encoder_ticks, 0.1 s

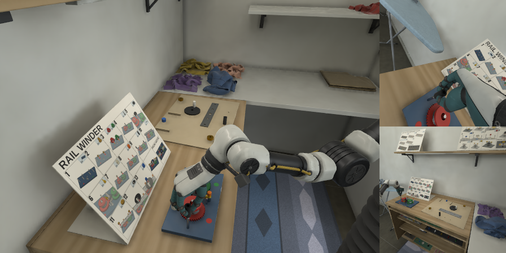R joints 46 -4 67 -1 -70 -4, 683 -189 103, 7 0 -100, 99 9 7, 9, tips 15 34 124, 24 57 126, 7 58 125, -10 42 56, -22 42 51. Torso joints 345. Base. Camera 771 230 642, -18 -82 -54, -98 21 0
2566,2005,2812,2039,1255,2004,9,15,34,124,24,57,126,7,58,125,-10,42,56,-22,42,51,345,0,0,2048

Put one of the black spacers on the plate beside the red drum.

2567,2002,2809,2033,1254,2003,0,16,47,120,23,50,123,6,52,122,-11,42,57,-22,42,51,345,0,0,2048
